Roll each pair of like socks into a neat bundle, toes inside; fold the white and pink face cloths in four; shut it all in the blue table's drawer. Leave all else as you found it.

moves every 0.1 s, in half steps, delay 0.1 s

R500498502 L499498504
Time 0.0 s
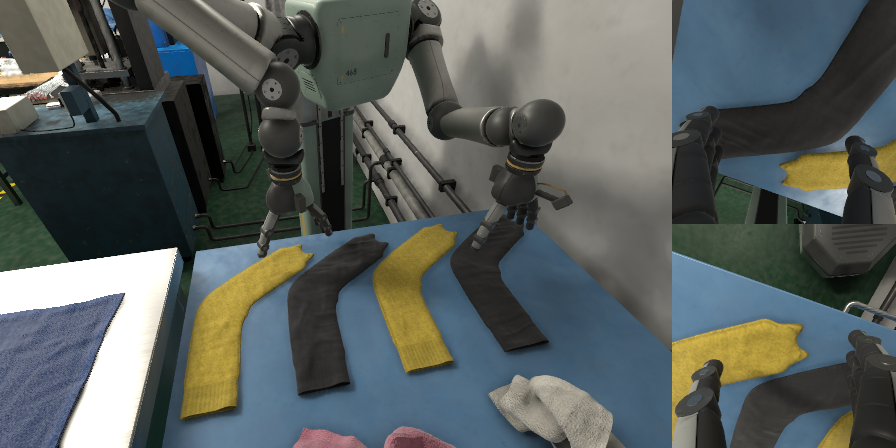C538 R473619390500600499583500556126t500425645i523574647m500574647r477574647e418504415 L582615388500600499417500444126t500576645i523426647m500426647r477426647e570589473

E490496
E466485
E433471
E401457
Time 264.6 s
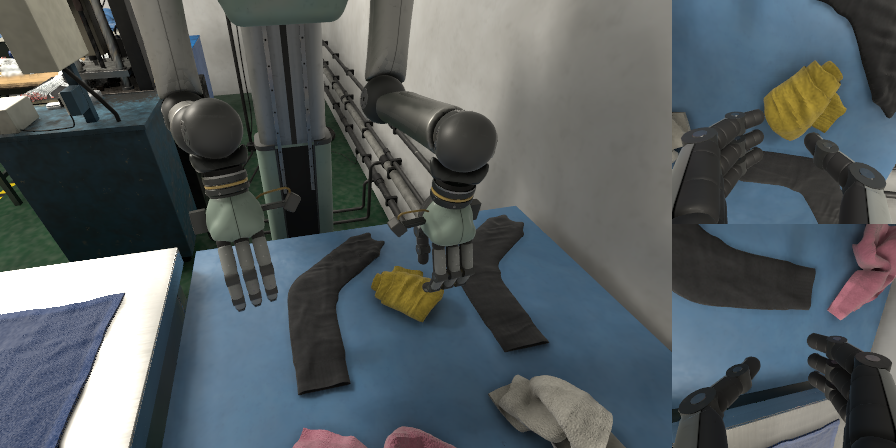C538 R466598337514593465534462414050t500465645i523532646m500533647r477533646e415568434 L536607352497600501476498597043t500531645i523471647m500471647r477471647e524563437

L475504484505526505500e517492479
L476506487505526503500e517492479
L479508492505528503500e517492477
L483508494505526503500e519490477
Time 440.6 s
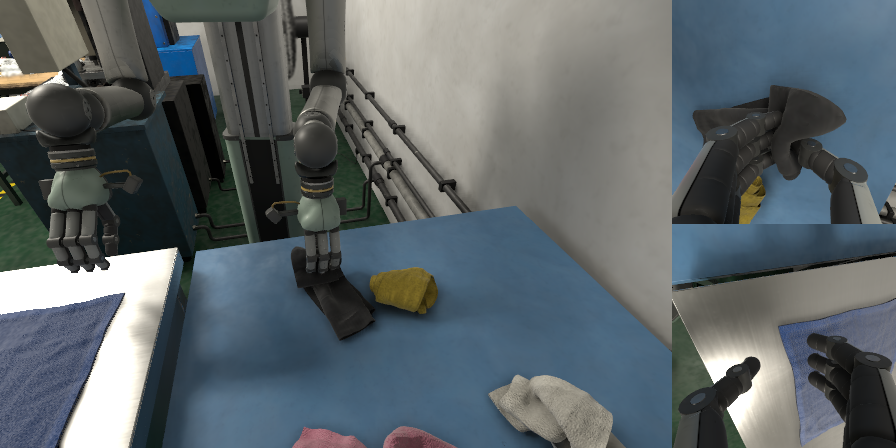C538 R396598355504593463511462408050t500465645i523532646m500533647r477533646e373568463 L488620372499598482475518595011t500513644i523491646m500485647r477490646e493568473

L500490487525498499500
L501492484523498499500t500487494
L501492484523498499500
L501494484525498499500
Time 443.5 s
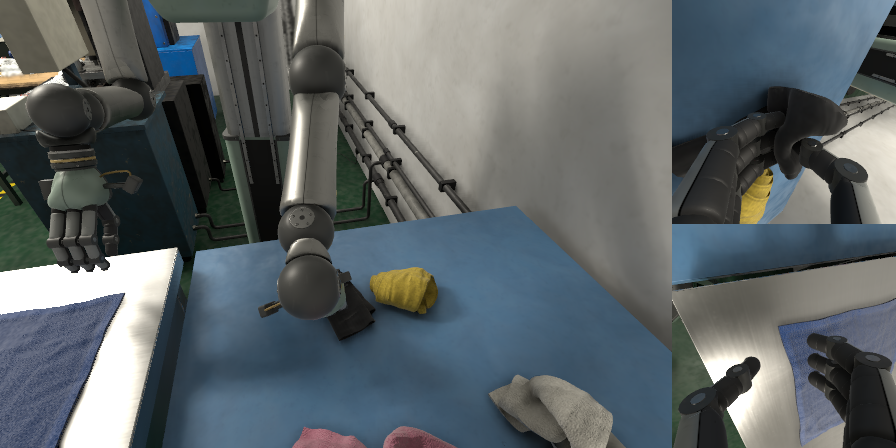C538 R396598355504593463511462408050t500465645i523532646m500533647r477533646e373568463 L490622357502575566468438572010t500514645i523492645m500487646r477491646e490541402

L505498504498498499500
L513496500496494499500
L516496501499492498500
L514496502499492498500
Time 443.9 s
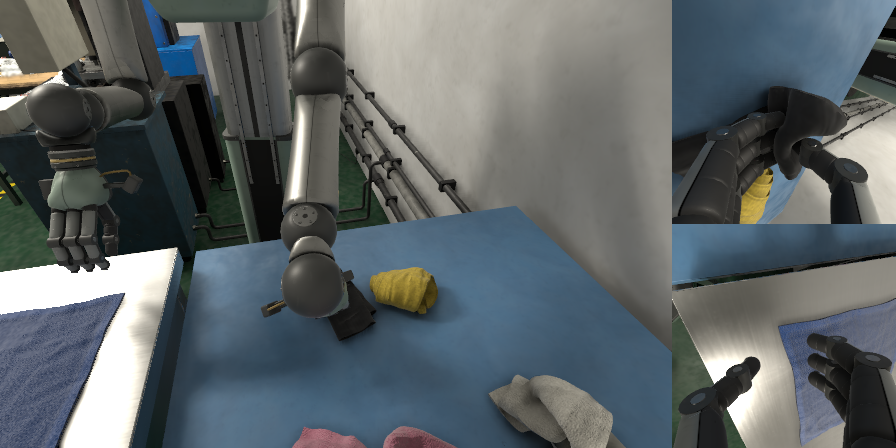C538 R396598355504593463511462408050t500465645i523532646m500533647r477533646e373568463 L491622357501576565465440572010t500514645i523492645m500487646r477491646e491542402

L512498502497492497500
L513498500497494497500
L515496500499494498500
L514496502498492499500t500487494
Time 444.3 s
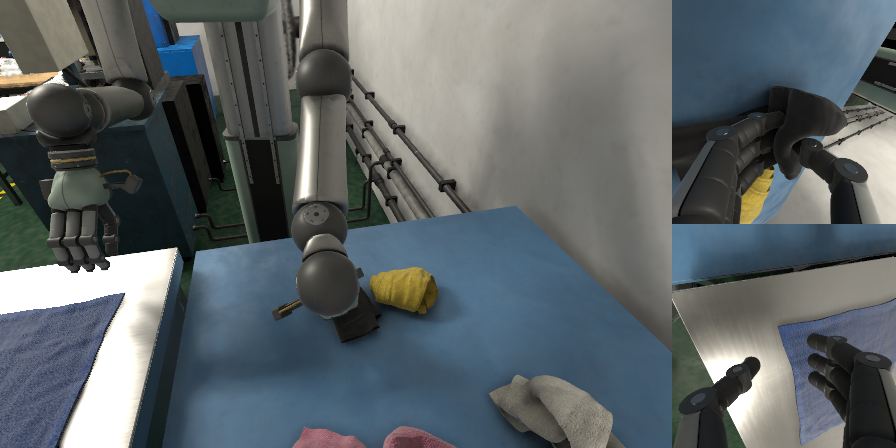C538 R396598355504593463511462408050t500465645i523532646m500533647r477533646e373568463 L494622356499577563461441571010t500514645i523492645m500487646r477491646e493542403

L510498503
hold
hold
hold
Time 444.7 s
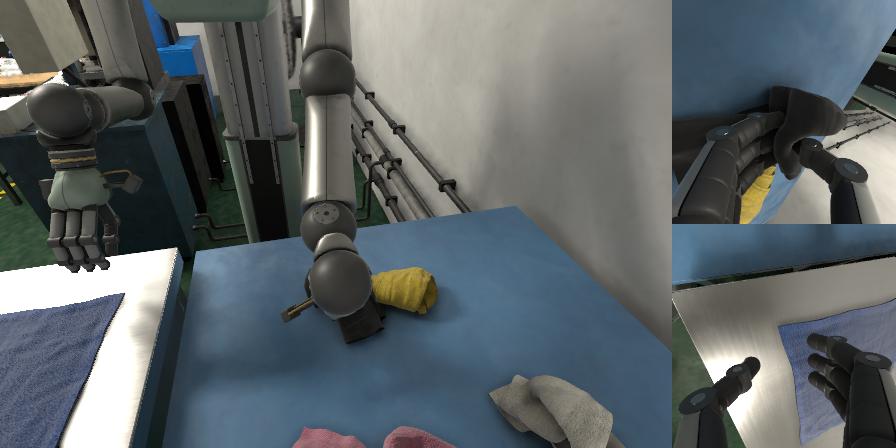C538 R396598355504593463511462408050t500465645i523532646m500533647r477533646e373568463 L496622356497578563458442570010t500514645i523492645m500487646r477491646e494542403

hold
hold
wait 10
L500498500490500499500
L501498498480500498500t500491496i500500499m500505498r500500499
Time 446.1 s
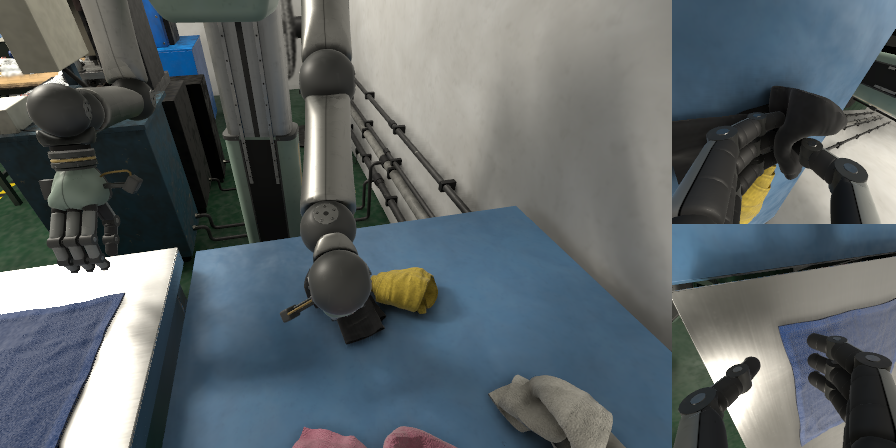C538 R396598355504593463511462408050t500465645i523532646m500533647r477533646e373568463 L496622355497580561458444572010t500514645i523492645m500487647r477491646e494544405

L503500497480500498500t500505499i500488501m500493500r500489501
L506500494485500500500t500518500i500482501m500483500r500479501
L505500489492500500500t500521501i500477502m500482500r500478501
L505502489492500500500t500521500i500481500m500484499r500482500
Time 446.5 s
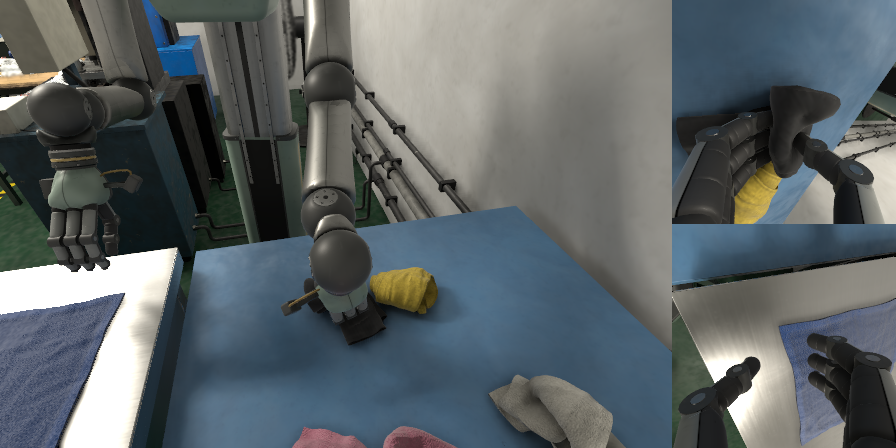C538 R396598356504593463511462408050t500465645i523532646m500533647r477533646e373568463 L497623353498586551458453577034t500526645i523477646m500474647r477474647e495549411

L505502489490500499500t500511500i500489500m500492500r500491500
L506500494487500500500t500505500r500497500
L504498493485500500500
L504498493484500499500t500499500
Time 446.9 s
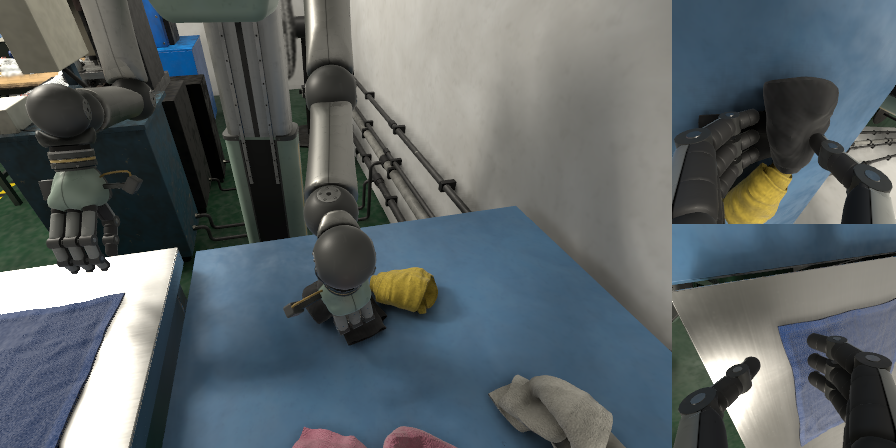C538 R396598355504593463511462408050t500465645i523532646m500533647r477533646e373568463 L498623350498590543458460581053t500536645i523466646m500466647r477466647e495552414

L504500493484500499500t500499500
L507500492484500499500
L505498491485500500500
L505498491488500498500
